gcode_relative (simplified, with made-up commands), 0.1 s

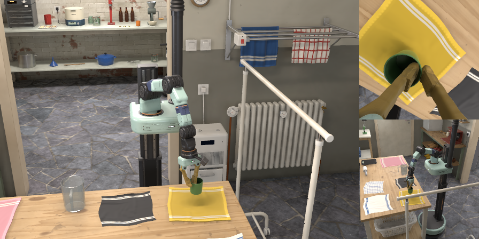R 386 136 116, 13 6 -99, 39 -92 0, 4. Camera 1840 -130 1019, -91 14 -39, 15 99 0

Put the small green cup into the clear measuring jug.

G91 G1 X6.9 Y-18.2 Z7.6 A0.1 B-0.1 C-3.4 S0.2
